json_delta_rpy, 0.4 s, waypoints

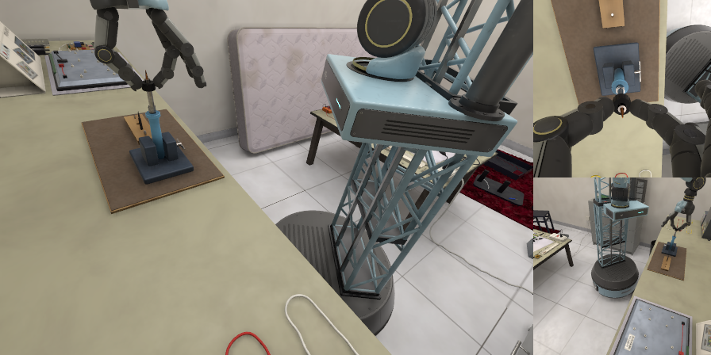R 558 182 1030, -4 -3 -100, -87 -49 4, 18, tips 0 -22 175, 30 95 176, 0 19 177, -30 94 176. Camera 323 682 1209, -3 -79 -61, -99 -5 10

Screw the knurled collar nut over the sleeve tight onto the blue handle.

{"arm": {"position": {"x": 0.3, "y": 0.1, "z": -31.1}, "grip": 0.02, "thumb": {"thumb_x": 0.0, "thumb_y": 5.7, "thumb_z": -1.7}, "index": {"index_x": 0.0, "index_y": -0.2, "index_z": 0.1}, "middle": {"middle_x": 0.0, "middle_y": -10.2, "middle_z": -3.7}, "ring": {"ring_x": 0.0, "ring_y": 0.1, "ring_z": -0.1}}}
